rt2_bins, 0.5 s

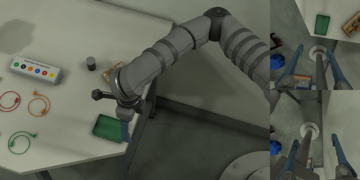R 327 94 336, 0 0 -100, 78 -63 0, 124. L 302 589 168, -4 -2 -100, 72 -70 -1, 89. Camera -213 806 1433, 43 -19 -88, -41 -91 0

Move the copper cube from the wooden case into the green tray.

0 128 128 128 128 128 128 0 220 94 105 119 147 86 167
